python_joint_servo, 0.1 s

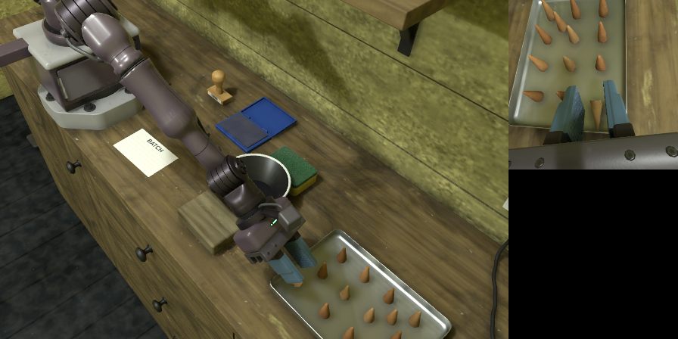R joints 17 77 28 64 20 -8 126, 660 10 861, 78 13 -61, 17 -98 0, 25. Camera 892 -290 1493, -51 45 -74, 65 76 1
arm.servo_j([0.292, 1.343, 0.493, 1.120, 0.356, -0.139, 2.205])
arm.gripper.move(0.025)

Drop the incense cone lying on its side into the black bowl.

arm.servo_j([0.288, 1.354, 0.495, 1.115, 0.360, -0.163, 2.208])
arm.gripper.move(0.030)
